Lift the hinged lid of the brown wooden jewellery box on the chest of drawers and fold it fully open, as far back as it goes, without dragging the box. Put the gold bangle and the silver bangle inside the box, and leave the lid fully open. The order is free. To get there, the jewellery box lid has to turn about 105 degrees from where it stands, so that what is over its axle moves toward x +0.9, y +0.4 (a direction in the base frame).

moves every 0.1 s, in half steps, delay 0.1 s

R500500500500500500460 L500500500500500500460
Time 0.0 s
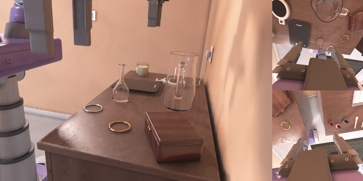C519 R474512330500600500476500403094e414425365 L516506456500600500476500403094e449428485

R511504510501498498460 L498508486496498498460
R527512522500496496460 L493522463490494493460
R546520538499492493500 L488536438482488487500
R562526550499490488460 L485546421477484484500
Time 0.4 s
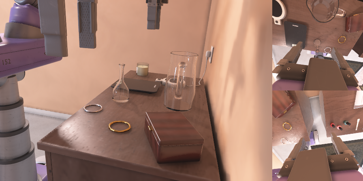C519 R478514334502600500478500402075e415426366 L515509451504600495479496402087e449427485

R570530557500488487460 L484550414475484483460
R572532557500488487460 L484552410473484482460
R574534558500488487460 L486552411473482482469
R572534557500488487500 L485552412473482482500
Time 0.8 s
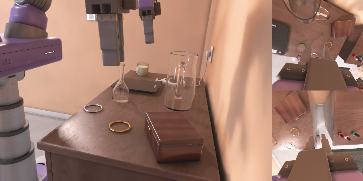C519 R493520346512599500487502401018e422430369 L511520432518596478490479403030e448426482

R569534558499488488500 L486554415474482481500
R570536557500488487500 L485556417474484481500
R571538555500486487500 L486554420474484481500
R569540554500488487500 L488556421473482482500
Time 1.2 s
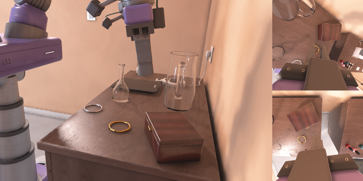C519 R509528358521598501497502400000e430437373 L508532414534586463498461408020e448428472

R571542555500488487500 L487558422471482482500
R570544552500488487500 L487558427474484481500
R568546551500488487500 L489560430474484481500
R567548550500488487500 L489562430474482481500
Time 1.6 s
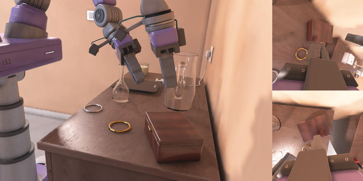C519 R524537370529595504506502400000e439447378 L505545397550572453503444417020e448436454

R566552548500488487500 L490566435474482481500
R565554545499488488500 L491568440474482481500
R553550537498490490500 L492562452477486484500
R539540526500494491500 L495548464482490487500
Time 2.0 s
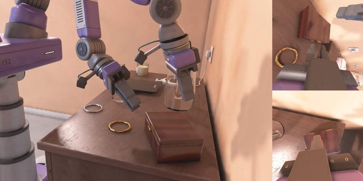C519 R538549380537593506515501401000e447464383 L503559384566555448505428430020e449454436

R522522513501496494500 L497528479488492492500
R508508506
L499502497
hold
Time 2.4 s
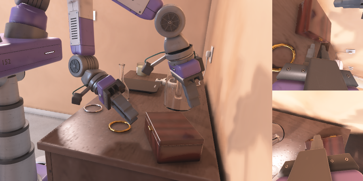C519 R542553383540591507518500402000e449473385 L502565380570548448504423436020e448465431

hold
R503508499 L506508496
R504520500 L513520491
R506534501 L519532485
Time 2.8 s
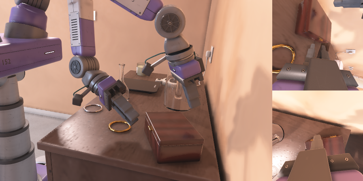C519 R543554383540591507518500402000e449473385 L503566379570548447504423436020e449466431

R511540501 L522536482500502500500
R508538502 L520530483e500540491
R504530502 L515520487
R503522499 L512512488
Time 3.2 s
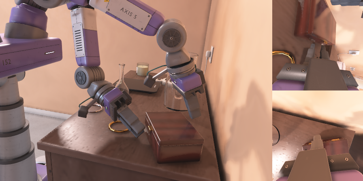C519 R544562383540591507518500402000e450483386 L507573375570548447504423436020e449475430

R501518498 L513510491
R497516501 L514506494
R491512500499500502500 L512502497
R487512498498500504500 L514498503499498497500
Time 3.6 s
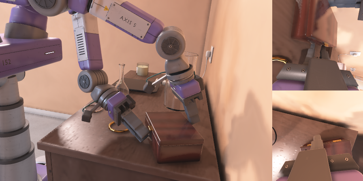C519 R544566383540591507518500402000e450488387 L510574374570548447504423436020e449478429

R482520496499500506500 L522494506500496496500
R474530494501500512500 L530492508500496496500
R468538493499500515500 L539488508499496493500
R465540494499500515500 L542484509
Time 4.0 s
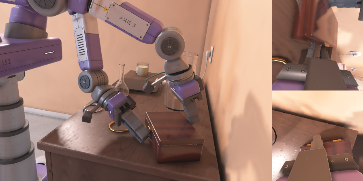C519 R544566383540591507517500402000e450488387 L510575373570548447504423436020e450479429

R465542494 L541476511499494493500
L541472511
L541472511500494491500
R465540494 L541466511498490490500
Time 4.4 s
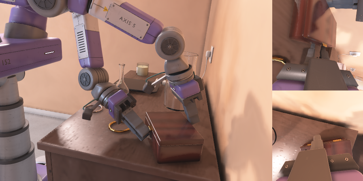C519 R544566383540591507517500401000e450488387 L510573373569549447505424436019e450477430

R467540495 L542464509498484490500
R465538494 L540470509
L540480509499490488500
hold
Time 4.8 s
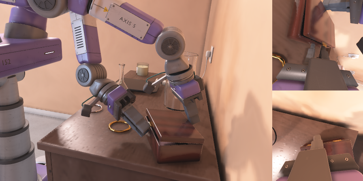C519 R544566383540591507517500402000e450489387 L510570373572549451508424436020e448474429

hold
R476528495499500511500 L530488508499496493500
R484518497499500506500 L520492505498498495500
R492510498500500504500 L510498503499498497500
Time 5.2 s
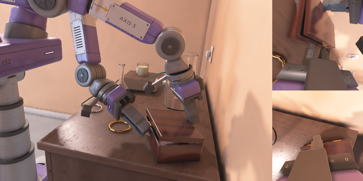C519 R544566383540591507517500402000e450489387 L510570373572549451508424436020e448474428

R498500499501500503500 L504500502501498498500
R500480500 L503502499503488499500
R502454496500500500500 L504500500504476497500
R500428482 L503498499505472498500
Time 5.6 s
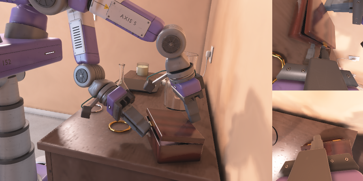C519 R544563383540591508517501402000e450487387 L511570373575549456512424436020e447474427

R497416465 L504496502509472500500
R498412459 L504496502512474503500
R497412456 L502498501513478504500
R492414452499500502500 L504496502513480506500
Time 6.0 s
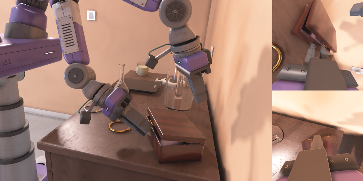C519 R544545376540591508517500402000e449474383 L511570373581553475525429434020e439475421

R485422444499500502540 L504492502514480507500
R475442432499500502540 L504486502514484507500
R465462421500500504540 L504480502514488507500
R457482415499500506540 L507474504513492506500
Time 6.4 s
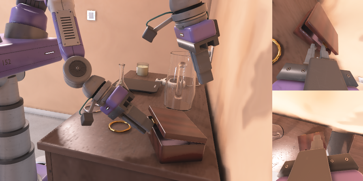C519 R540530362539592507517500402000e445465376 L512567374581558491537438431020e437476418

R452496412499500506540 L511470505509496504500
R449502413499500506540 L515466505
R449502417499500506540 L521464508e506474510
R457502432497500505540 L525464508e507474512
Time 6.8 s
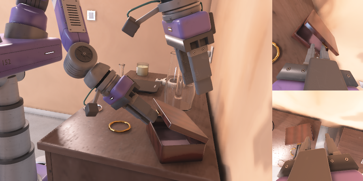C519 R529528344535593507517500402055e440461366 L514560374579561497541443429020e438472420

R471502450498500504532 L530464508e510480512
R486500473 L535466510
R495502491 L539468510
L542470509
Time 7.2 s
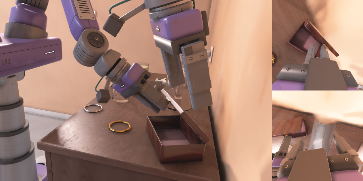C519 R524529335533594506517500402094e437461361 L521553376579561497541443429020e441468423

L547476509
L548482510
L551488509
L549496508
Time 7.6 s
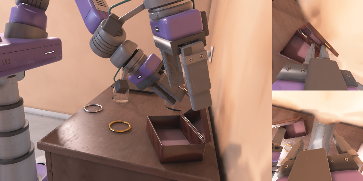C519 R524529334533594506517500402094e437461361 L531547378580561497541443429020e445468427

L547502508
L541504507
L533506505
L524506505
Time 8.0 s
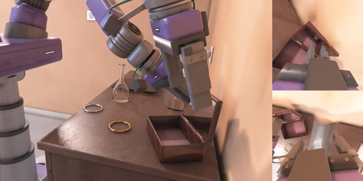C519 R524529335533594506517500402094e437461361 L541548380579561497541443429020e450475430

L516504503
hold
hold
hold
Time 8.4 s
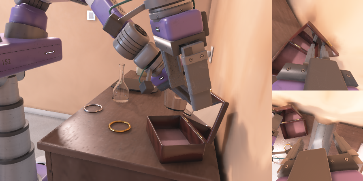C519 R524529335533594506517500402094e437461361 L544548381579561497541443429020e452479432

L503500499
L504502500
L506502501
L506502501
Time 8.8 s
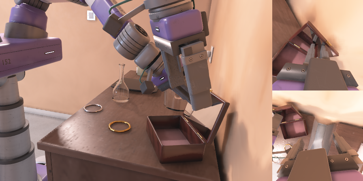C519 R524529335533594506517500402094e437461361 L544549381580561497541443429020e452479432

hold
hold
hold
L475476506503504504500
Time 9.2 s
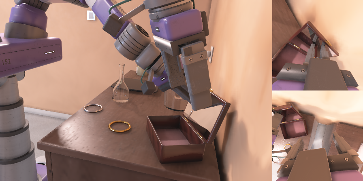C519 R524529335533594506517500402094e437461361 L545549381580561497541443429020e452480432

R500500504499500502500 L448450515508506506540
R492502521 L434434530512508508540
R484506541500500504500 L432438549514508509540e471376524
R477508565498500508500 L440444569515510510540
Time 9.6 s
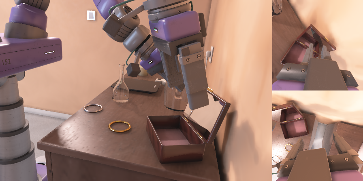C519 R523529337532595506517500401094e436459361 L534538385577564497539449424036e450462434

R474512581497500510500 L447454581517510511540
R471514586498500508500 L459464593517510511537
R469516587498500508500 L467472600517510511500
R468520584499500511500 L472476602517510511500
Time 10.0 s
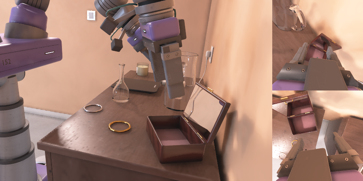C519 R517532355526597504517500402094e435448368 L524529403572569499536461415070e445440443

R467524582499500511500 L474478603517510511500
R464532578497500510500 L473478605517510511500
R462536577498500508500 L473478605517510511500
R459544571499500506500 L474478603515510510500
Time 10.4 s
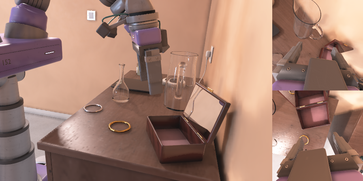C519 R509538372519598503517500401094e435442377 L518524426567574502531474409094e442427458

R458550564499500506500 L472478602515510510500
R456556559499500506500 L474478603517508511500
R456560554499500506500 L474476603517508511500
R456562550499500506500 L475476601515510510500
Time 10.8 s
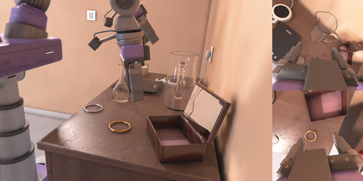C519 R500550386514599502517500401094e436440384 L513519448562579506526488404094e437418473

R458560544499500506500 L475478597514510509500
R465548534 L479484579512508508500
R475534524 L485488557510504507500
R488518512 L493494528
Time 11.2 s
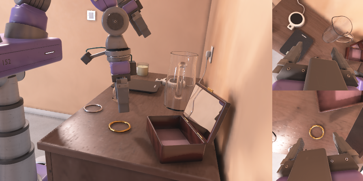C519 R492561395511599502517500401094e440443391 L508515467557581510520498402094e430413487

L498498508
hold
L500500500500500500500
R502504501
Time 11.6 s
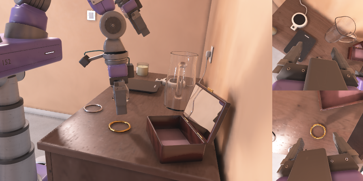C519 R491563396511599502517500401094e440444392 L507514469556582511520500402094e429412490

R501528498
R501554498
R501564498
R500562500
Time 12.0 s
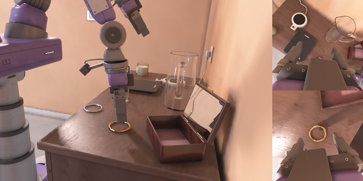C519 R491570396511599502517500401094e443448392 L507514469556582511519500402094e429412490

R500548500500500500500
R500534500
R503516499
R500506500
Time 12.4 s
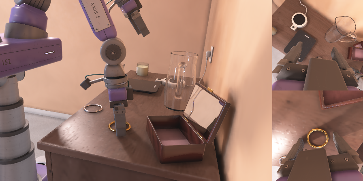C519 R491580396510599502517500401094e446457392 L507514469556582511519500402094e429412490

hold
R500502500500500500470
hold
hold
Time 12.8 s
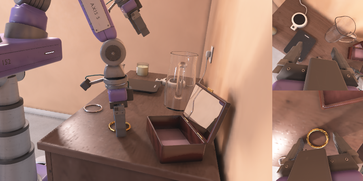C519 R491580396510599502517500401094e446457392 L507514469556582511519500402094e429412490

hold
hold
hold
hold
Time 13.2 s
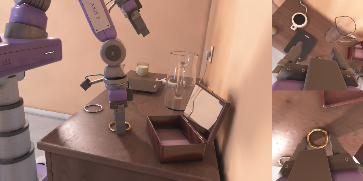C519 R491580396510599502517500401069e446457392 L507514469556582511519500402094e429412490

hold
hold
hold
R500470500
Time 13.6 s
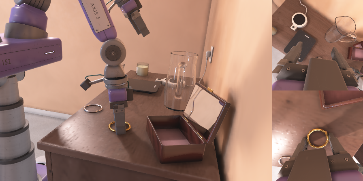C519 R491580396510599502517500401069e446457392 L507514469556582511519500402094e429412490

R503436499
R521414499501500498500
R540416495501500498500
R568440484500500496500
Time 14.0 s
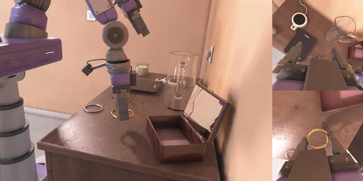C519 R494566395512599502517500401069e443449392 L507514469556582511519500402094e429412490

R589468472502500492500
R593490454502500492500
R587500440502500492500
R577508429502500492500
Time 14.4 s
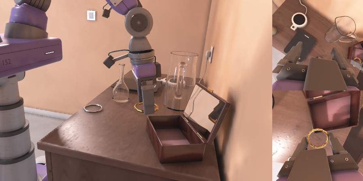C519 R512560388516599503517500401069e444453387 L507514469556582511519500402094e429412490

R571510428501500494500
R558510439500500496500
R543508458500500496500
R522502477
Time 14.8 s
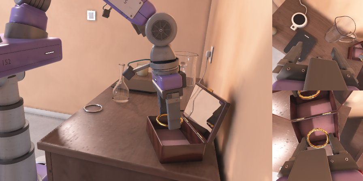C519 R526562374519598504517500401069e447470381 L507514469556582511519500402094e429412490

hold
hold
hold
R500524500
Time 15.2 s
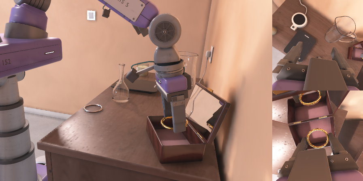C519 R528562372520598504517500401069e448474380 L507514469556582511519500402094e429412490

R498548499499502502500
R498562499
R498560499
R497550501500502500500
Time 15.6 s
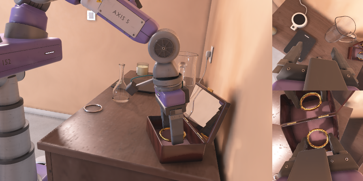C519 R527572372519598503516500401069e449481380 L507514469556582511519500402094e429412490

R500534500500502500510
R500516500
R500506500
R500500500
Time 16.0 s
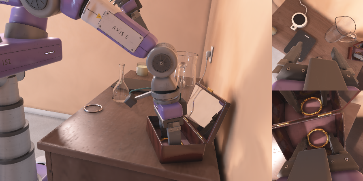C519 R527578372519598503515500401070e449489381 L507514469556582511519500402094e429412490

hold
hold
hold
hold
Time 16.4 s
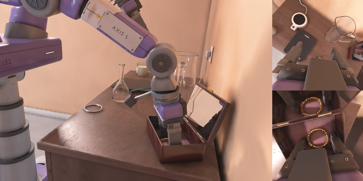C519 R527578372519598503515500401079e449489381 L507514469556582511519500402094e429412490

R498470499
R496436500500500500515
R493414505
R482414514499500502500
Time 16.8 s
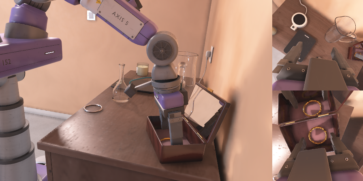C519 R526569372520598503515500401079e449481380 L507514469556582511519500402094e429412490

R465436536
R444468560500500504500e482406529
R434492572
R432502576500500504500
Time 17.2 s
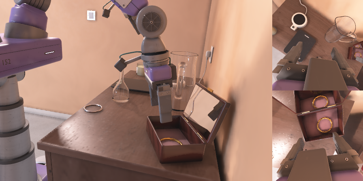C519 R518558382518598503516500401094e446460383 L507514469556582511519500402094e429412490

R430506575500500504500
R430506575500500504500
R430506575500500504500
R431506573498500504500
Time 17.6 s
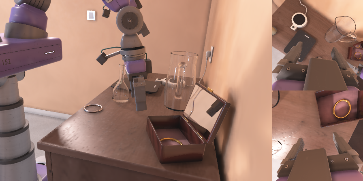C519 R503559398516599503515500401094e442448392 L507514469556582511519500402094e429412490

R428506570498500504500
R423508567499500506500
R421508562
R419508556500500504500
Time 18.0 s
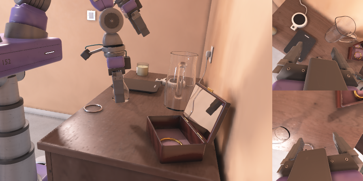C519 R487560413513599502515500401094e439440404 L507514469556582511519500402094e429412490

R414508554500500504500
R416508548499500506500
R433506536
R452504526
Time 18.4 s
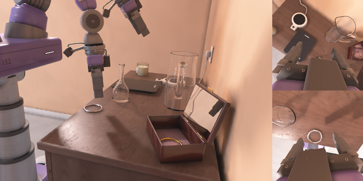C519 R469562424510600501515500401094e434436415 L507514469556582511519500402094e429412490

R475502515
R493502505
hold
hold
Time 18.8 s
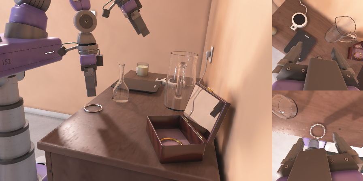C519 R464563427509600501515500401094e432434419 L507514469556582511519500402094e429412490

R500528500
R503556499
R503568499499500502500
R503562499
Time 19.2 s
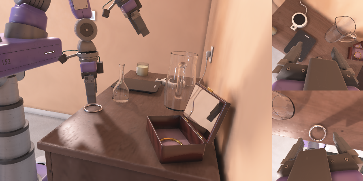C519 R464570427509600501515500401094e435439420 L507514469556582511519500402094e429412490

R500548500
R497532501
R500516500
R500506500
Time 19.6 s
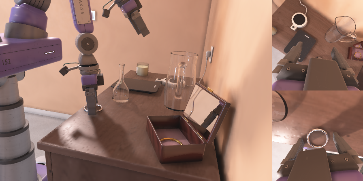C519 R464580427509600501515500401094e440449422 L507514469556582511519500402094e429412490

hold
R500502500500500500470
hold
hold
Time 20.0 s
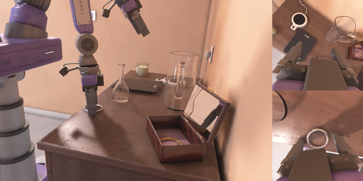C519 R464580427508600501515500401094e441449421 L507514469556582511519500402094e429412490

hold
hold
hold
hold
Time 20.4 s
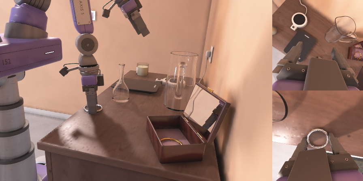C519 R464580427509600501515500401069e441449421 L507514469556582511519500402094e429412490

hold
R501470498
R504438497
R520418492
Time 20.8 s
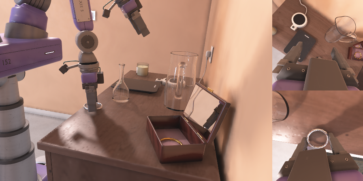C519 R465576427509600501515500401069e440447421 L507514469556582511519500402094e429412490

R538420481501500498500
R566442470500500496500
R585470459500500496500
R593486452500500496500
